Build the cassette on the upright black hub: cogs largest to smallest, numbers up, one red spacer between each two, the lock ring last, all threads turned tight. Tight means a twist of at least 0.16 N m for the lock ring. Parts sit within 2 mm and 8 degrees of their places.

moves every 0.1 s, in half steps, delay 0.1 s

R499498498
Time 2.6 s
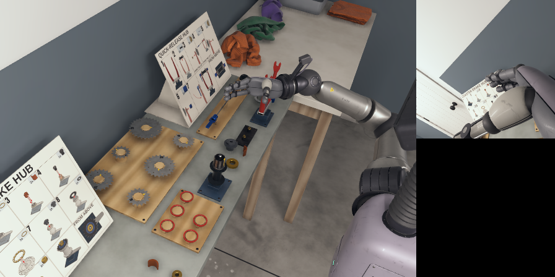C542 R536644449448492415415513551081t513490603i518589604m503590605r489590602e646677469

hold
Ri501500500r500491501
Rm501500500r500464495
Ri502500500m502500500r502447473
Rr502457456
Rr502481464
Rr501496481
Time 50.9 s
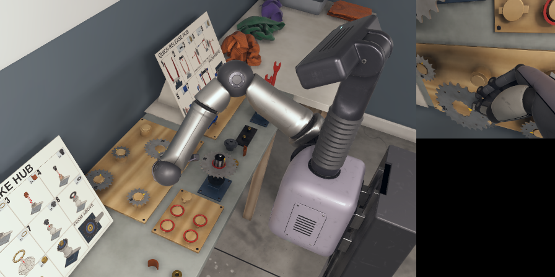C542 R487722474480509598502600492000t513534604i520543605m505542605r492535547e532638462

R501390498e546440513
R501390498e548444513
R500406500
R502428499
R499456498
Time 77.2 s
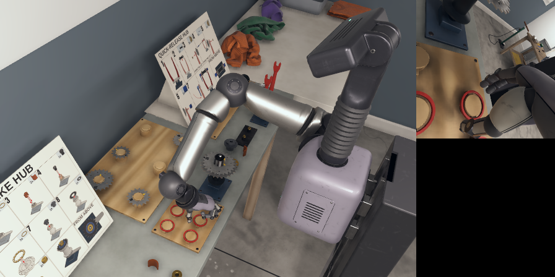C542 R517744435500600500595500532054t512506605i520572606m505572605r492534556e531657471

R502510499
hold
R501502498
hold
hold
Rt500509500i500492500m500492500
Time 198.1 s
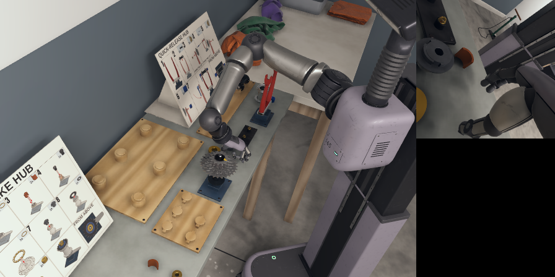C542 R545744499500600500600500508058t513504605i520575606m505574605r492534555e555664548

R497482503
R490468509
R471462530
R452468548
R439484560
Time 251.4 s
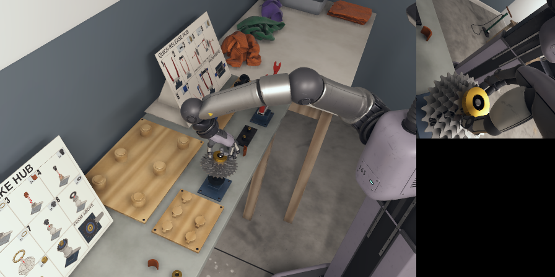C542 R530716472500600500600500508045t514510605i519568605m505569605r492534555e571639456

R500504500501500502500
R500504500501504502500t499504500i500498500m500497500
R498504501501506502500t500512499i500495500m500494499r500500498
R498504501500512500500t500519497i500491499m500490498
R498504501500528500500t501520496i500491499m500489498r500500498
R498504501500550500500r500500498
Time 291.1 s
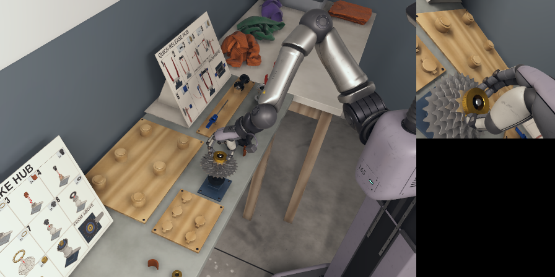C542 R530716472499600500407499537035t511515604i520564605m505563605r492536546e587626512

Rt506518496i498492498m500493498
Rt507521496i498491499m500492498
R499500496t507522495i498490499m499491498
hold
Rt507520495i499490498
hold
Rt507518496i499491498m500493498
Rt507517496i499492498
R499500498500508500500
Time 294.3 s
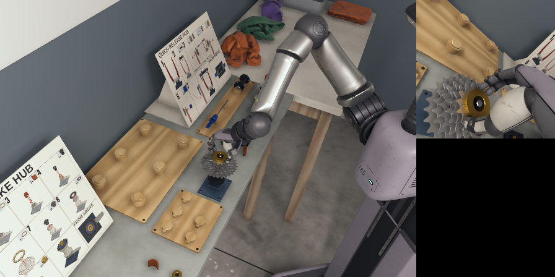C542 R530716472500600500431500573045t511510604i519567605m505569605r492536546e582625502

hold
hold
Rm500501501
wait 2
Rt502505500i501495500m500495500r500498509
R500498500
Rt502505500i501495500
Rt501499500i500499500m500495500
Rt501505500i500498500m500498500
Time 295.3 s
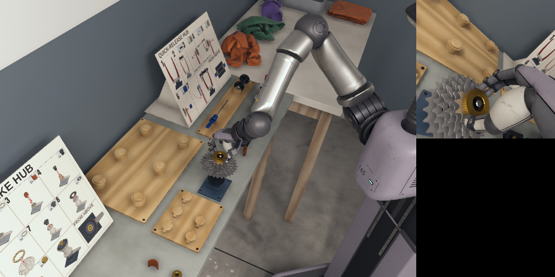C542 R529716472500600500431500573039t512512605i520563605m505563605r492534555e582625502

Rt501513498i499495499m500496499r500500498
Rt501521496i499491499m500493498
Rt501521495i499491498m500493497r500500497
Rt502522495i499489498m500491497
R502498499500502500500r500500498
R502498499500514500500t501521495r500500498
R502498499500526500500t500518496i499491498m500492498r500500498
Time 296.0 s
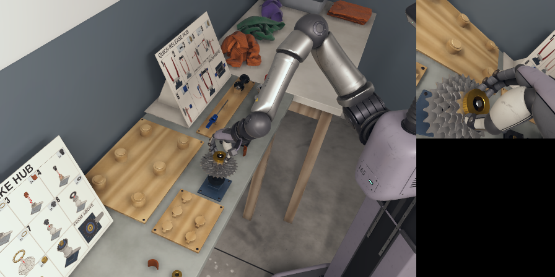C542 R530716472500600500432500573035t513514604i520562605m505563605r492534552e582625502

R502498499500538500500t500515498i499493499m500494499r500500498
R502498499500542500500t501514498r500500498
R502498499500542500500t503516497m500493498r500501498e483508480
R504498499499538498500t505517497i499493499m500492498
R504498499500528500500t506518497r500501499
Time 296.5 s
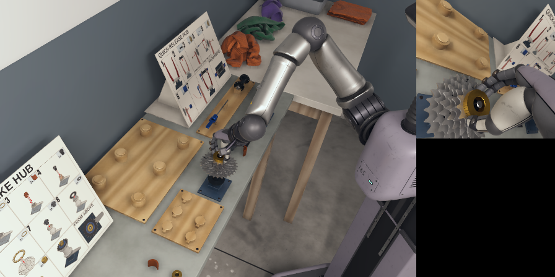C542 R529716472500600500454500589035t509515604i521561605m506564605r492535548e579626497

Rt507516497r500501499
Rm499492498
Rt506515498i498494499
Rt506514498
Rt504510499i498495499m499494499
Rt501504500i500498500m500498500
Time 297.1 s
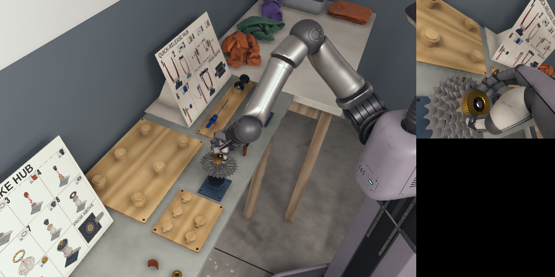C542 R529716472500600500462500592035t511515605i521561605m506564605r492536547e578626496

R504496499t500499500i501501500m500501500
Rt500498500i501502500m500502500
R504494499t500497500i500503500m500503500
R502492499t500496500i500504500m500504500
R502488499t501490500i499512500m500511500r500499504
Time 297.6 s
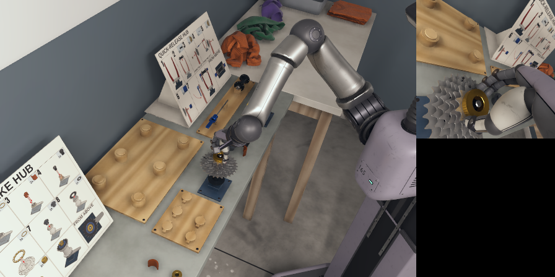C542 R530716472500600500462500593041t511511605i521564606m506566606r492536547e578626496

R501478498t501492500m500509500r500498505
R501466498t501494500r500498505
R501450498t501498500r500499504
R502436499r500500503
R502426499i499500500e529480519
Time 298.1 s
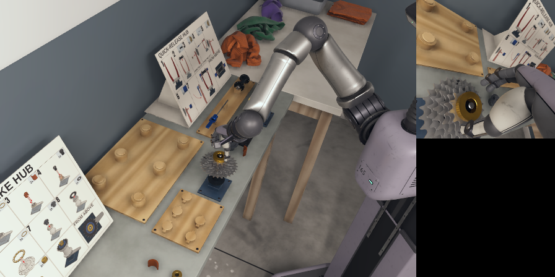C542 R530709472500600500462500593060t512503605i521576606m506576606r492533554e582623498

R501424498
R501432498m499500500r500500501
R501446498
R501464498
R501478498
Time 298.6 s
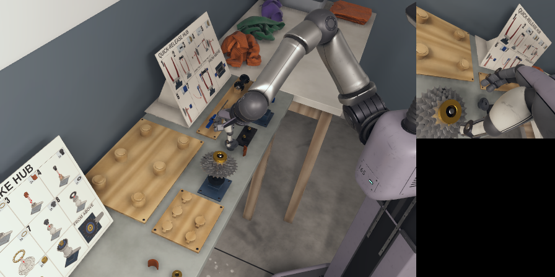C542 R530695472500600500462500593061t512503605i520576606m505576606r492534556e587619500

hold
hold
hold
hold
hold
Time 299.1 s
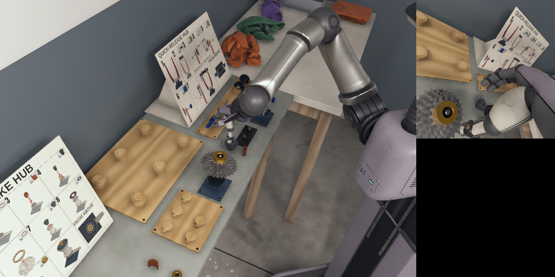C542 R530694472500600500462500593061t512503605i520576606m505576606r492534556e587619500

hold
hold
hold
hold
hold
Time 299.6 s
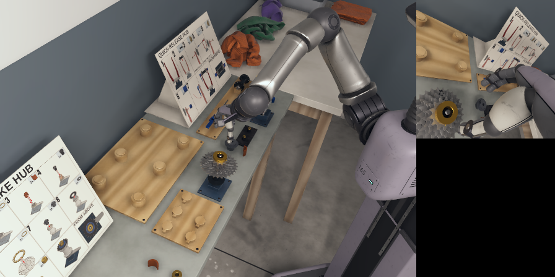C542 R530694472500600500462500593061t512503605i520576606m505576606r492534556e587619500

done
